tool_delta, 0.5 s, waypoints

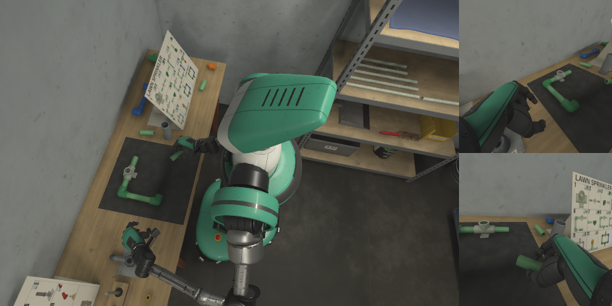R -171 1246 573, -44 87 -21, -68 -17 71, 11, tips 16 27 124, 15 62 125, 7 45 63, -10 43 56, -22 42 51. L -273 1155 205, 14 87 48, 91 8 -41, 23, tips 15 -20 124, 15 -74 125, 7 -43 74, -10 -40 66, -21 -39 59. Base. Camera 1305, 6 90 42, 100 -7 0

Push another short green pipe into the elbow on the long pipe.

R585461541524509455489t501512497i501489497m500500500r500500500l500500500 L500500500499500501501t500500500i500500500m500500500r500500500l501500500 B500500500
